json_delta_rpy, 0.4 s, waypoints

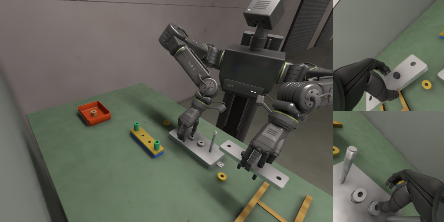R 542 -108 911, -1 -2 -100, 95 -31 -1, 45, tips 14 10 105, 20 67 105, 5 68 105, -8 34 55, -18 33 50. L 647 120 1009, 0 0 -100, -95 30 0, 43, tips 12 -11 105, 21 -67 105, 6 -67 105, -8 -36 47, -18 -35 42. Camera 1062 68 1368, -74 -40 -54, -51 86 7

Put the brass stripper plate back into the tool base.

{"right": {"position": {"x": -1.9, "y": -0.1, "z": 25.8}, "rotation": {"roll": -0.6, "pitch": -0.2, "yaw": 0.0}, "grip": 0.55, "thumb": {"thumb_x": -0.5, "thumb_y": 1.0, "thumb_z": 0.0}, "index": {"index_x": -0.1, "index_y": 0.8, "index_z": -0.1}, "middle": {"middle_x": 0.0, "middle_y": 0.9, "middle_z": 0.0}, "ring": {"ring_x": 0.0, "ring_y": 0.0, "ring_z": 0.1}, "little": {"little_x": 0.1, "little_y": 0.1, "little_z": 0.0}}, "left": {"position": {"x": -2.3, "y": 0.3, "z": 4.1}, "rotation": {"roll": 0.0, "pitch": -0.1, "yaw": -0.2}, "grip": 0.36, "thumb": {"thumb_x": 3.9, "thumb_y": -35.2, "thumb_z": -11.1}, "index": {"index_x": -1.9, "index_y": 17.9, "index_z": -3.9}, "middle": {"middle_x": -0.8, "middle_y": 17.3, "middle_z": -5.8}, "ring": {"ring_x": -0.1, "ring_y": 0.3, "ring_z": 0.2}, "little": {"little_x": 0.4, "little_y": 0.4, "little_z": 0.4}}}
